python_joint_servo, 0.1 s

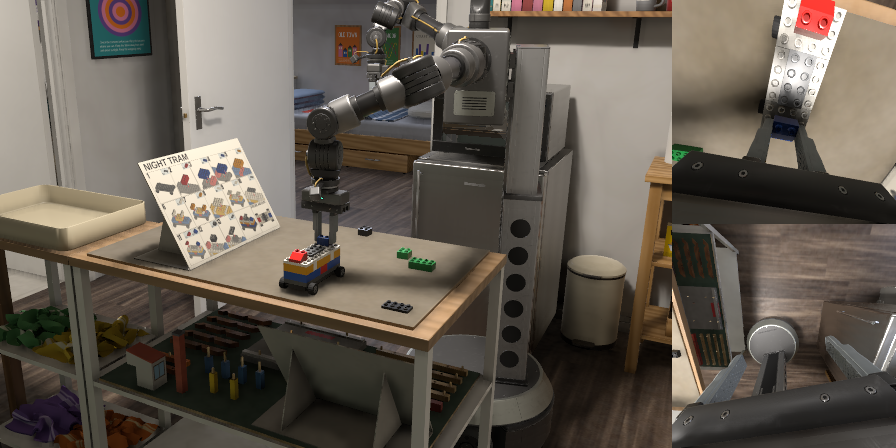R joints 118 35 -99 132 -80 22 -172, 404 -216 351, 0 0 -100, 0 -100 0, 110. L joints 84 81 -110 82 -65 3 -14, 373 659 107, 0 0 -100, 96 -27 0, 31. Torso joints 824. Base. Camera -15 2231 637, 21 -93 -29, -97 -22 0
right.servo_j([2.056, 0.611, -1.725, 2.310, -1.395, 0.378, -3.009])
right.gripper.move(0.110)
left.servo_j([1.473, 1.405, -1.913, 1.430, -1.130, 0.045, -0.239])
left.gripper.move(0.031)
torso.move(0.824)
base.move(0.000, 0.000, 0.000)

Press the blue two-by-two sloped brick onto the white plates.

left.servo_j([1.468, 1.408, -1.914, 1.431, -1.124, 0.045, -0.240])
left.gripper.move(0.021)
